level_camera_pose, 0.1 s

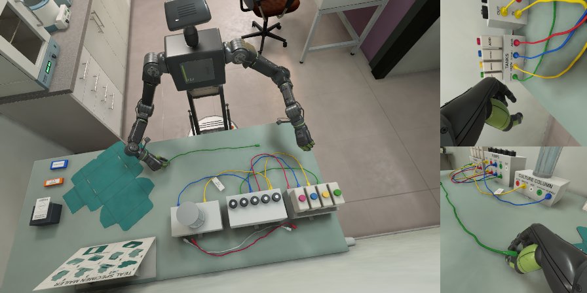R -411 1161 440, 40 87 29, 58 0 -81, 1, tips 17 35 124, 20 57 125, 7 45 63, -10 43 56, -22 42 51. L 409 1049 473, 69 71 -14, 21 -1 98, 13, tips 15 -27 124, 15 -67 125, 6 -43 74, -10 -40 66, -22 -39 60. Base. Camera 1175, -7 91 42, 100 7 0
R397790360540587529558500419001t500500500i500500500m500500500r500500500l500500500 L602762368569571486521499598013t500500500i500500500m500500500r500500500l500500500 B500500500

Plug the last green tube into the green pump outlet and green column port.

R397790360540587529558500419000t501524490i501475487m500500501l501500500 L602762368570571486521499598013l501500500
